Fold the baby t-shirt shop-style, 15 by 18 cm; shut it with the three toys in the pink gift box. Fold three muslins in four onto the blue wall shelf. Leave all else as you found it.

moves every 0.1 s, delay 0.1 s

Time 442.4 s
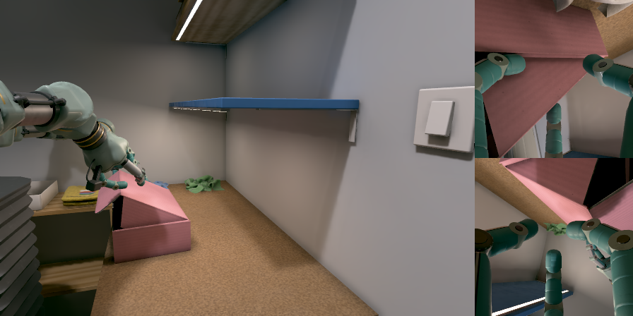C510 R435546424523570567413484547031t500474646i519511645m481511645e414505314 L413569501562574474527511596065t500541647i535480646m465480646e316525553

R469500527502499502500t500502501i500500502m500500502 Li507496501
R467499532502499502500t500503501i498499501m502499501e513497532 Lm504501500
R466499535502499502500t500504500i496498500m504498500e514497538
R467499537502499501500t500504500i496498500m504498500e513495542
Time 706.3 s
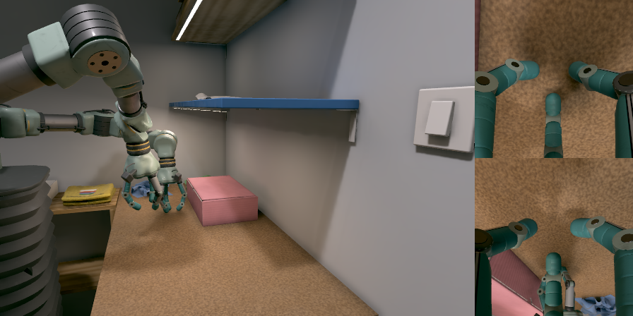C510 R437570450507599515418497557039t500472647i524514646m476514646e438475380 L440594506508599485456490411035t500526647i522487647m478487647e370519535

L503497481
L502498487500499500500
L501499492
hold
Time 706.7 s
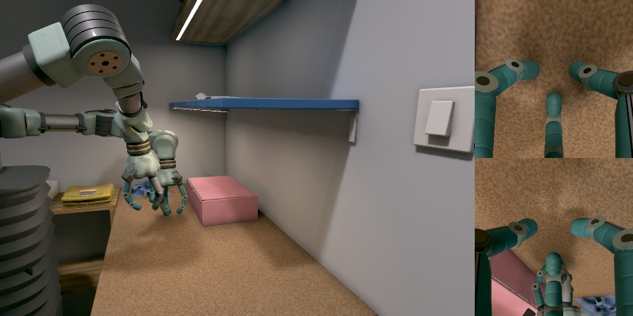C510 R437570450507599515418497557039t500472647i524514646m476514646e438475380 L441594500508599485457490410035t500526647i522487647m478487647e372519534

hold
hold
L498493501
L497487504501500500500
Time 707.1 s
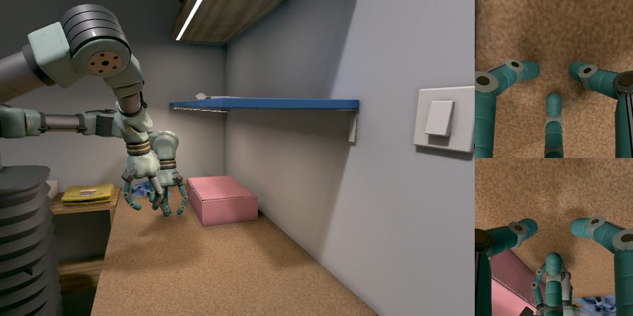C510 R437570450507599515418497557039t500472647i524514646m476514646e438475380 L441594499508599485457490410035t500526647i522487647m478487647e372519533

L496479511503500500500
L495474517504499501500t500501500i501499500m499499500
L492474526505496502500
L488478534504493503500t500503500i502498500m498499500
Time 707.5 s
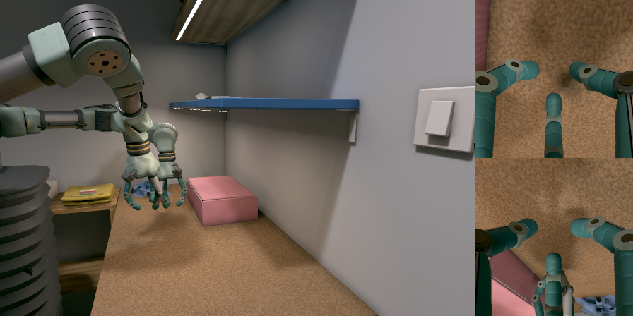C510 R437570450507599515418497557039t500472647i524514646m476514646e438475380 L440586504507599489458493409036t500526647i523487647m477487647e371514535

L485483542504488504500t500502500m498499500
L483486546503484505500t500502500i502499500m498499500
L484489547503482505500
L484493546502482504500t500501500
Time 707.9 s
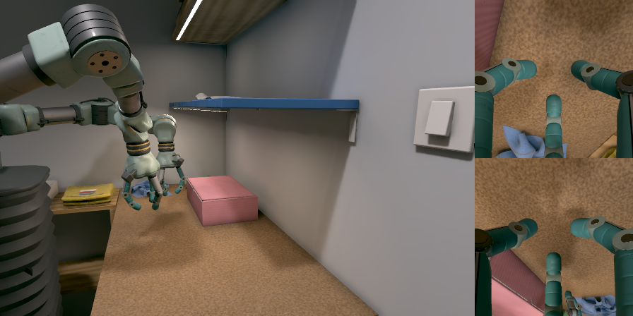C510 R437570450507599515418497557039t500472647i524514646m476514646e438475380 L434580523503600495477495403042t500529647i525486647m475485647e364507540

L485495544502482503500
L486497541502483502500
L487499540503483501500
L488499538503484500500
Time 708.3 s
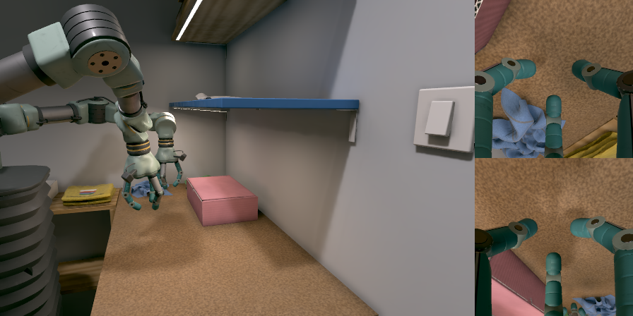C510 R437570450507599515418497557039t500472647i524514646m476514646e438475380 L429579538501600497497497400042t500529647i525486647m475485647e360507543

L489499535502484500500
L490499531501485500500
L492500523501489501500
L495500514501493501500
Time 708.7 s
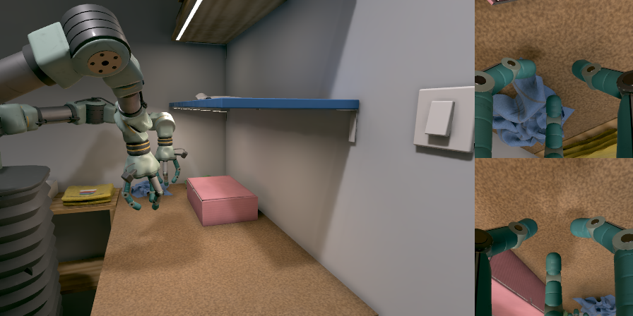C510 R437570450507599515418497557039t500472647i524514646m476514646e438475380 L425580553501600499519499402042t500529647i525486647m475485647e355508545

L498499505
hold
hold
L499499500500502500500
L498500501500505500500
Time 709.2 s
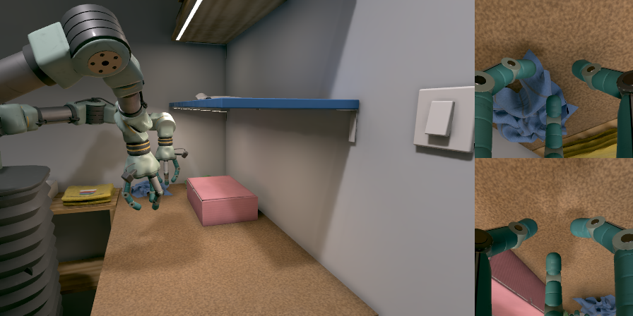C510 R437570450507599515418497557039t500472647i524514646m476514646e438475380 L425580554500600500522500402042t500529647i525486647m475485647e355508545

L498503503500511500500
L497504504501516500500
L497506505501519500500
L496506506500520500500
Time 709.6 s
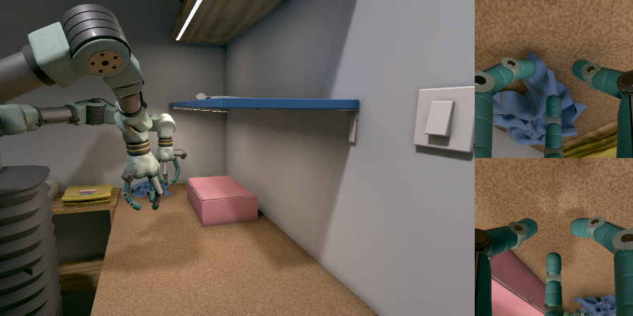C510 R437570450507599515418497557039t500472647i524514646m476514646e438475380 L424581556500600500510500400042t500529647i525486647m475485647e355508545

L496506506500521500500
L496505507500521500500
L497505507500521500500
L497506507500521501500
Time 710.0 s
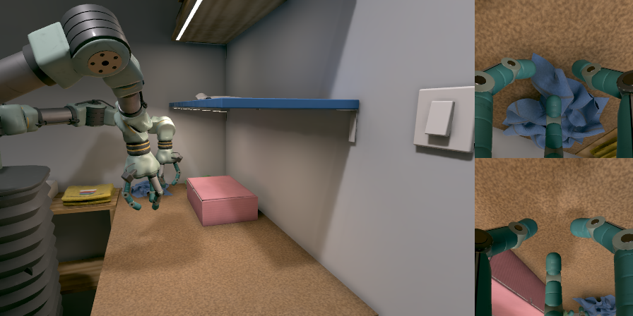C510 R437570450507599515418497557039t500472647i524514646m476514646e438475380 L423584559500600500482500402042t500529647i525486647m475485647e355510546

L497506506500522501500
L496506506500521500500t500499500i499500500
L496506506500520500500
L496505506500519500500
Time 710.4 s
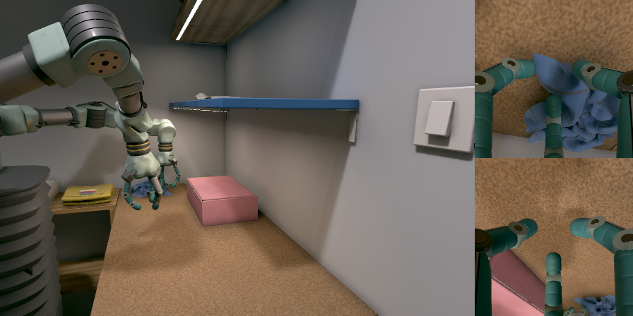C510 R437570450507599515418497557039t500472647i524514646m476514646e438475380 L422587562499600499455499411042t500529647i525486647m475485647e356511545

L498503503500515500500
L498501502500510500500
hold
L499499499
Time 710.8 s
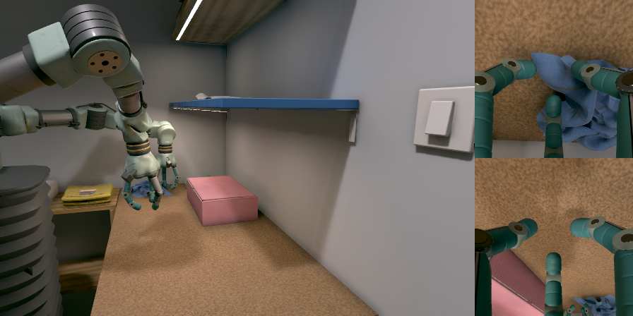C510 R437570450507599515418497557039t500472647i524514646m476514646e438475380 L422589564499600499438499422041t500528647i524486647m475485647e356513545

hold
hold
L498501498
L498504498
L497506498
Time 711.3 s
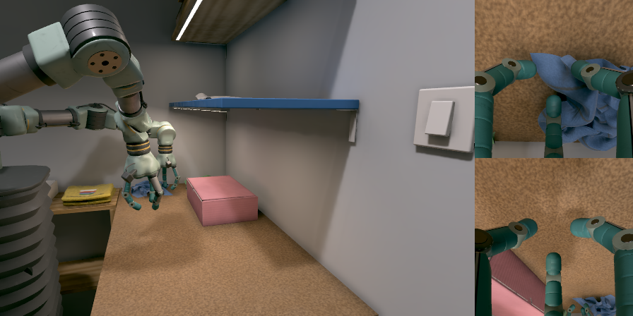C510 R437570450507599515418497557039t500472647i524514646m476514646e438475380 L422590564499600499437499422041t500528647i524486647m475485647e356513545

L498506498
L498503498
hold
hold
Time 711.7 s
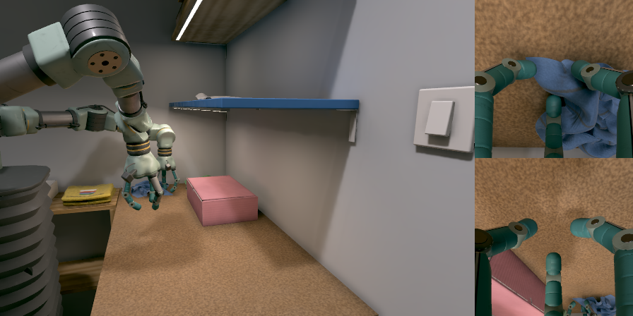C510 R437570450507599515418497557039t500472647i524514646m476514646e438475380 L421592564499600499437499422041t500528647i524486647m475485647e356514545

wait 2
L499499498
L499500498
L499502498
L499502499
L499503499
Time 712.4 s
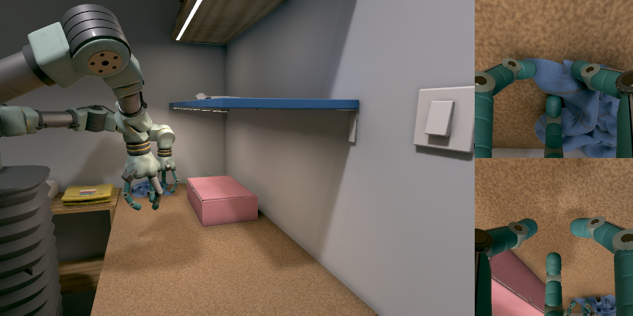C510 R437570450507599515418497557039t500472647i524514646m476514646e438475380 L421593564499600499437499422041t500528647i524486647m475485647e356515545

L499503498
L499503498
L500502498
L500502499
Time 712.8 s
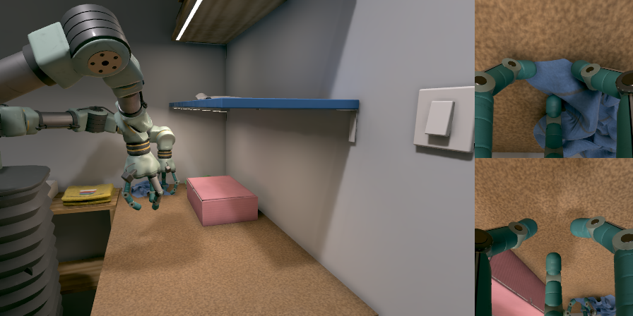C510 R437570450507599515418497557039t500472647i524514646m476514646e438475380 L421595564499600499437499422041t500528647i524485647m475485647e356516545

L499498499i501500500
Lm501500500
hold
hold
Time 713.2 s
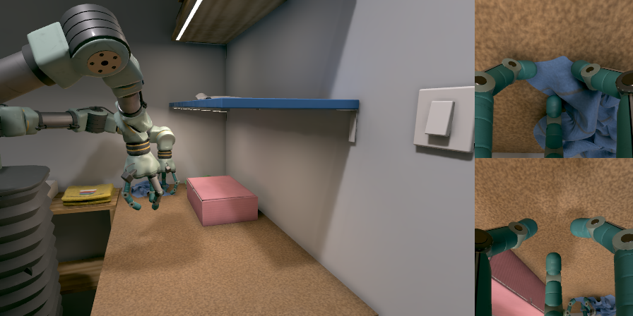C510 R437570450507599515418497557039t500472647i524514646m476514646e438475380 L421595564499600499437499422041t500528647i524486646m475486647e356516545

L499498498
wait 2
L499500499
L499501499
L499503498
L499504498
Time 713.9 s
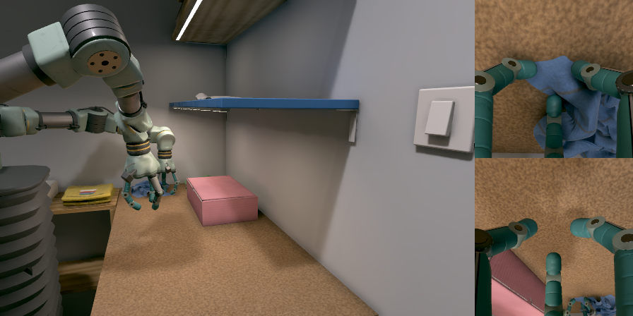C510 R437570450507599515418497557039t500472647i524514646m476514646e438475380 L421595564499600500437499422041t500528647i524486646m475486647e356516545

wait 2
Li501499501
hold
Lt500497499i497501499m504501499
Lt500493498i492504497m509505497
Lt500489496i486508495m515508494
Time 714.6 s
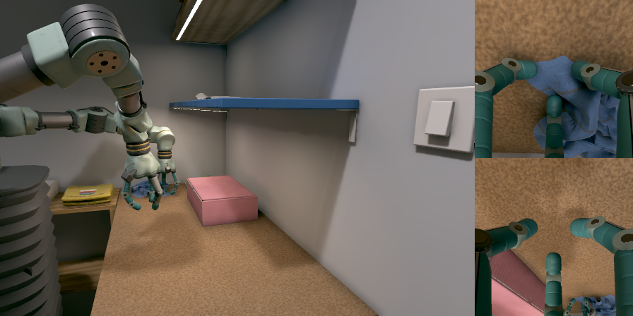C510 R437570450507599515418497557039t500472647i524514646m476514646e438476380 L421595564499600500437499422040t500528646i524486646m475486646e356516545

Lt500489496i487507495
L499501500t500488496i487508494m513507494
L499501500501500500500t500493498i493504497m507504497
Lt500498501i499500501m501500501
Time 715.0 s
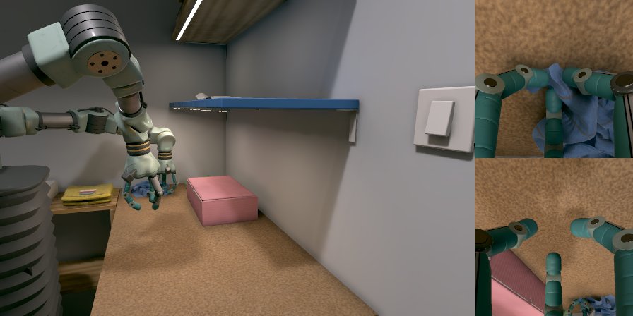C510 R437570450507599515418497557039t500472647i524514646m476514646e438476380 L421596564499600499437498422011t500516642i510494641m490494641e356517545

L498501498t500502503i503498504m497498504
Lt500504503i505497504m495497504
L499502499t500504503i505498503m496497503
Lm496498502
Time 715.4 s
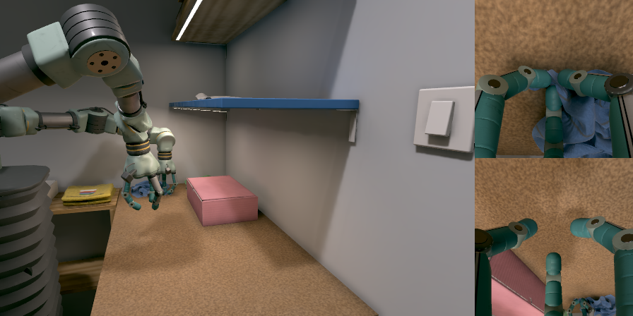C510 R437570450507599515418497557039t500472647i524514646m476514646e438475380 L421596564499600500437499422010t500513643i511494643m489494643e356517545

L499503499t500505503i504497503m496498503
Lt500505503i504497503m496498503
Lt500507503i506496503m494496503
Lt500509503i508495503m492495503
Lt500510503i509495503m491495503
Lt500510503i509494503m491494503
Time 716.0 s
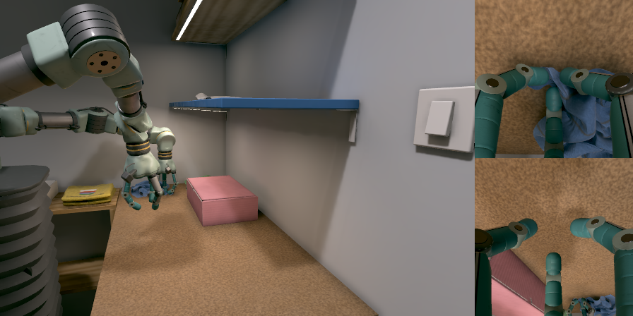C510 R437570450507599515418497557039t500472647i524514646m476514646e438476380 L421596564499600500437499422016t500516644i514492644m486492644e356517545

L498503499t500508503i508495503m492495503
Lt500508504i508495504m492495504
Lt500505502i504497502m496498502
Lt500500501i498501499m503501499
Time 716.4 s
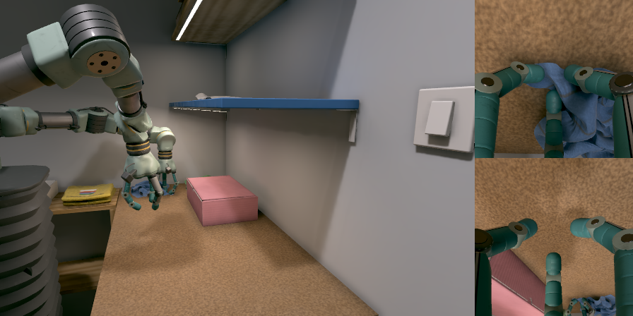C510 R437570450507599515418497557039t500472647i524514646m476514646e438476380 L421595564499600500437499422025t500521645i517490645m482490646e357516545

L497504498t500495498i492504497m508505497
L497503498t500491496i487507494m513508493
Lt500489495i485509492m515509492
Lt500487494i485509490m516509490
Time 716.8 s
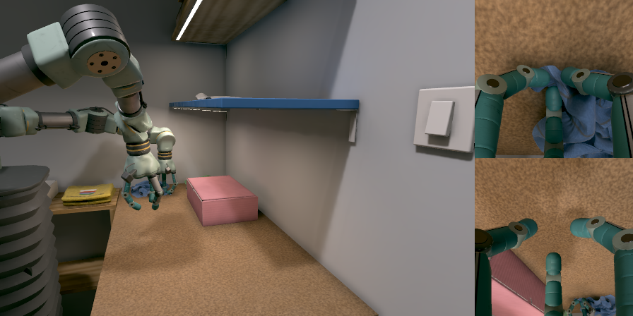C510 R437570450507599515418497557039t500472647i524514646m476514646e438476380 L421596563498600500437499422007t500515643i509495641m491495641e356517545

L499501500t500491496i490506494m510506494
L499502500t500492498i491505496m509505496
Lt500494499i493504497m507504497
Lt500495499i494503498m506503498
Lt500496499i496502498m504502498
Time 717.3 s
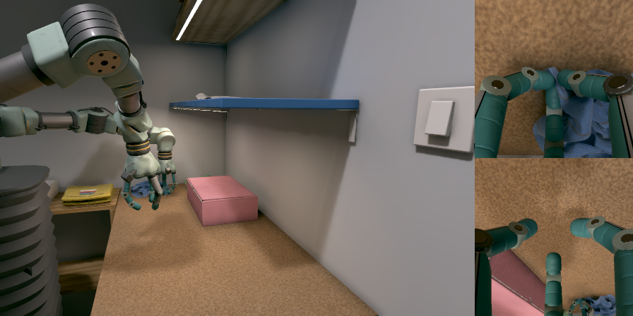C510 R437570450507599516418497557039t500472647i524514646m476514646e438475380 L421596564499600500437499422003t500512643i507496642m493496641e356517545

Lt500497499i496502499m503502499
Li497502499m502501499
Lt500493497i492505496m508504496
Lt500492497i491505495
Lt500486493i484509489m516509489
L498503499t500485492i483510488m517509488
Lt500483491i481511486m519510486
hold
Lm519511486
hold
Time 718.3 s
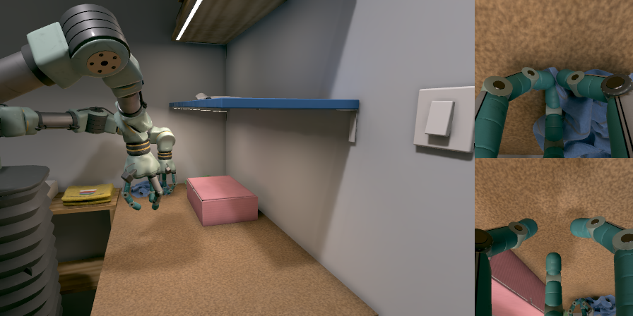C510 R437570450507599515418497557039t500472647i524514646m476514646e438476380 L421596564499600500437499422002t500512643i507496642m493496642e356517545

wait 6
L499502500
hold
L499503500
hold
hold
L499501498
L499498497
L500496495
L500494494i480512485
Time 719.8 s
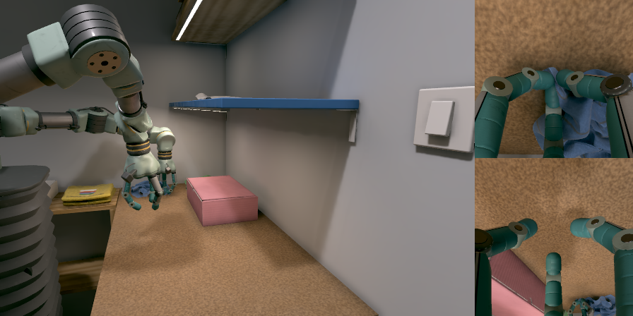C510 R437570450507599515418497557039t500472647i524514646m476514646e438476380 L421595563499600500437499422002t500511643i507495642m494496642e356516545

L501493493
L500492494t500484491
L500494496
Lm519512486
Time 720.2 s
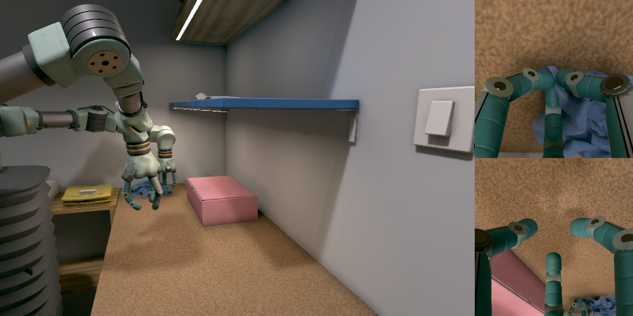C510 R437570450507599515418497557039t500472647i524514646m476514646e438475380 L422593562499600500437499422001t500511643i506495642m494496642e356515545

hold
Lt500483490
Lm519512485
L500498497
L500497494
L502497488500501500500
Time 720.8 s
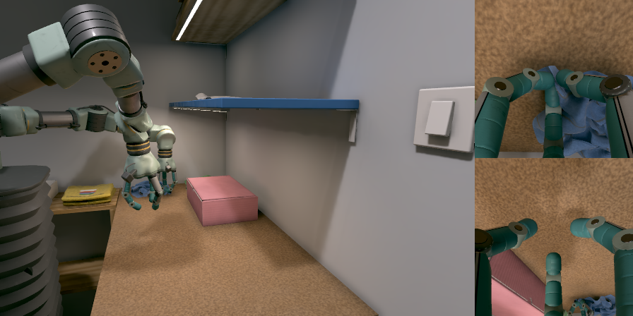C510 R437570450507599515418497557039t500472647i524514646m476514646e438475380 L422593561498600500437499422001t500511644i506495643m494496642e356515545

L504496482500502499500
L507496475500502499500
L508495470500503499500
L509496467500503499500
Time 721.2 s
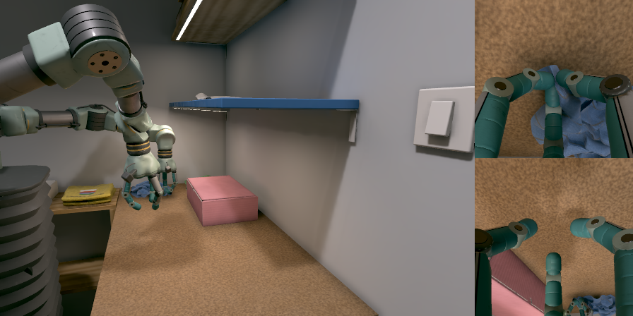C510 R437570450507599515418497557039t500472647i524514646m476514646e438475380 L424593554499600500435499424001t500511644i506495643m494496642e356514545

L508496467500504499500
L507498467499504500500
L507498467499504500500
L506499466498504500500
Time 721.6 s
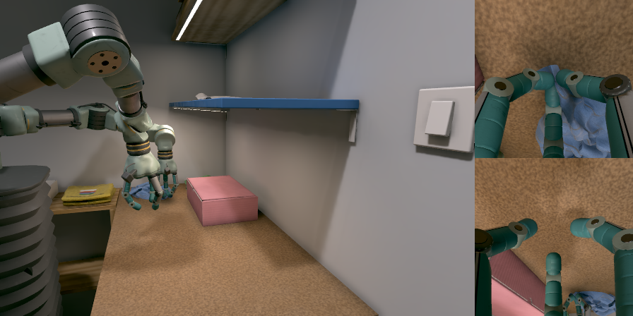C510 R437570450507599515418497557039t500472647i524514646m476514646e438475380 L427592542500600499432500427001t500511644i506495643m494496642e359513544

L506498466498504499500
L506498466498504499500
L507498467498504499500
L507499467498505500500
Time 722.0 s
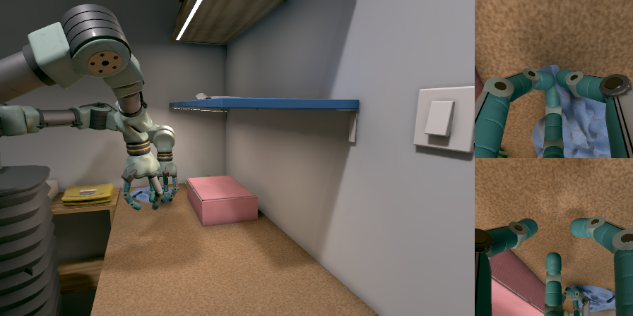C510 R437570450507599515418497557039t500472647i524514646m476514646e438475380 L430592530501600497428499431001t500511644i506495643m494496642e362512542

L507499467498505500500
L507499466498505499500
L506499467499505499500
L505501467500505499500
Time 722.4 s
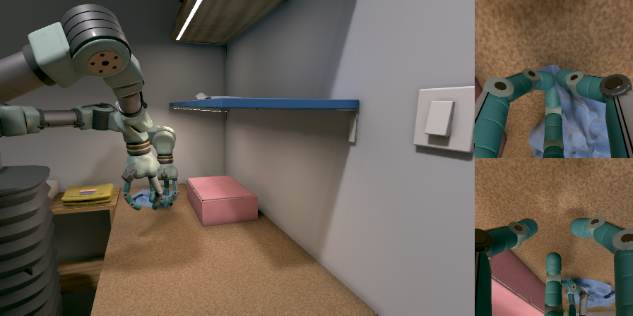C510 R437570450507599515418497557039t500472647i524514646m476514646e438475380 L433592515501600495423497436001t500511644i506495643m494496642e367513538

L505502467500504500500
L504503468500504500500
L504504471500504500500
L502503477500504499500
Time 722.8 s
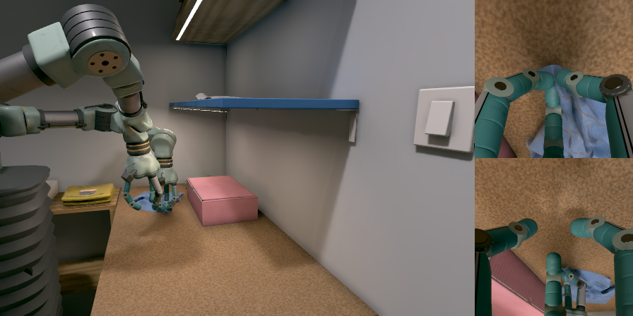C510 R437570450507599515418497557039t500472647i524514646m476514646e438475380 L435594504501600495420498441001t500511644i506495643m494496642e372514533

L501502484
L500500491
hold
hold
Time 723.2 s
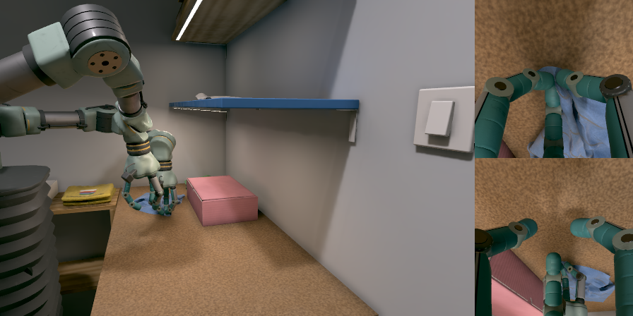C510 R437570450507599515418497557039t500472647i524514646m476514646e438475380 L436594499501600495418498442001t500511644i506495643m494496642e374514532

L499499499
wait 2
L499501499
L499504499
L499504500
L499503500t500483490
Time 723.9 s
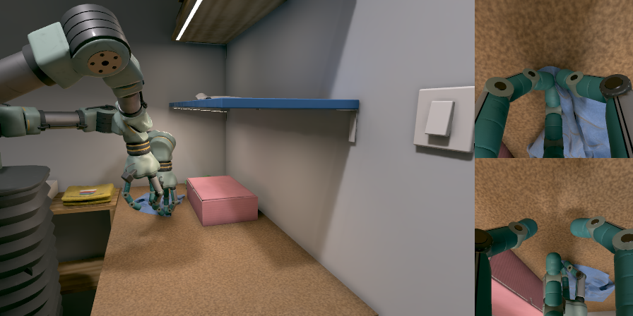C510 R437570450507599515418497557039t500472647i524514646m476514646e438475380 L436595499502600495418498442001t500511644i506495643m494496642e374515532

L499502500t500488494i487509491m513508491
Lt500499500i500501500m499500500
L499501500t500507503i510496504m490495504
Lt500508502i512494504m488493504
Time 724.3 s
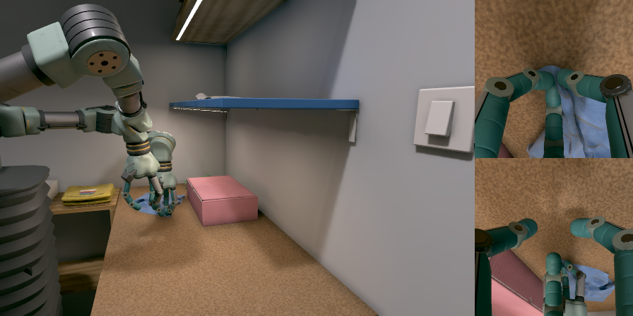C510 R437570450507599515418497557039t500472647i524514646m476514646e438476380 L436595499502600495418498443002t500512645i507495643m494497642e374515532

Lt500508502i512494504m488493505
Lt500508502i505497501m491494503
Lt500507502i503498501m491495503
Lt500508502i505497501m489493503
